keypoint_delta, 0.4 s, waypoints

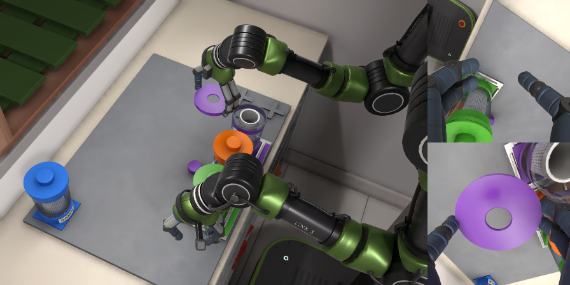R 79 922 829, -1 100 1, 72 2 -69, 90, tips 0 -54 145, 12 53 146, -12 53 147. L 39 937 452, 0 100 1, -100 0 -2, 45, tips 0 32 145, 12 -31 147, -12 -31 147. Base. Camera 1918, 7 80 60, 100 -9 0

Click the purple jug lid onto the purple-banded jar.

R585494482513501489491499509t500515500i500486500m500485500 L500503496503499499493499500t500500500i500500500m500500500 B500500500
